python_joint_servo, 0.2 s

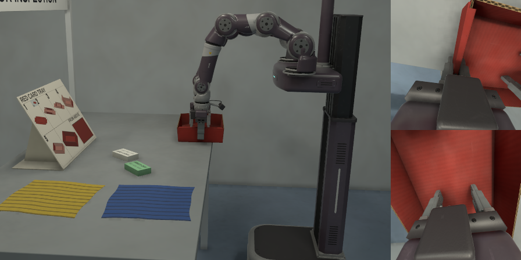R joints -15 69 13 77 -140 -22 63, 478 -22 18, -2 25 -97, 100 7 0, 70. L joints -6 59 21 86 6 13 6, 457 141 29, 2 -2 -100, 9 -100 3, 16. Torso joints 789. Base. Camera 267 2083 580, 11 -96 -26, -99 -11 1
right.servo_j([-0.256, 1.209, 0.226, 1.352, -2.449, -0.392, 1.104])
right.gripper.move(0.070)
left.servo_j([-0.108, 1.029, 0.374, 1.498, 0.100, 0.225, 0.097])
left.gripper.move(0.016)
torso.move(0.789)
base.move(0.000, 0.000, 0.000)

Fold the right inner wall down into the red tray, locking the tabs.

right.servo_j([-0.256, 1.231, 0.231, 1.332, -2.432, -0.394, 1.086])
left.servo_j([-0.122, 1.043, 0.362, 1.489, -0.015, 0.240, 0.223])
left.gripper.move(0.008)
torso.move(0.788)
